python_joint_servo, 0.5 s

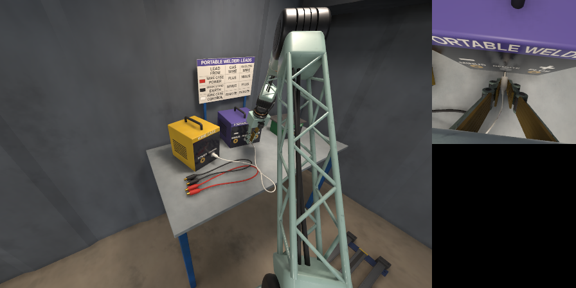R joints 38 44 90 16 31 -39, 804 -538 81, 30 -5 -95, -18 -98 0, 19. Torso joints 28. Base. Camera 58 166 678, 74 -41 -54, -49 -87 0
arm.servo_j([0.658, 0.760, 1.575, 0.272, 0.547, -0.688])
arm.gripper.move(0.019)
torso.move(0.028)
base.move(0.000, 0.000, 0.000)

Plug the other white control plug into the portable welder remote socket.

arm.servo_j([0.652, 0.772, 1.549, 0.266, 0.556, -0.677])
arm.gripper.move(0.000)
